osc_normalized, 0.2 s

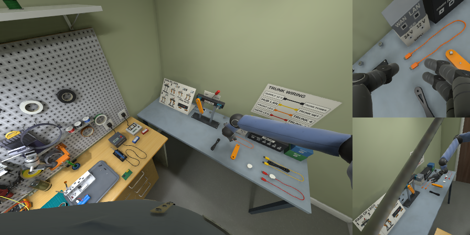R 839 -215 146, 63 -24 -74, -71 -56 -42, 48, tips 0 -36 176, 15 35 178, -15 34 178. Base. Camera 134 19 959, 65 22 -73, 32 -95 -1

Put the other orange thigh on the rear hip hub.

[-0.074, -0.118, -0.037, 0.141, 0.072, -0.176, 0.37, 0.000, 0.000, 0.000, 0.000, 0.000, 0.000, 0.000, 0.000, 0.000, 0.000, 0.000, 0.000]
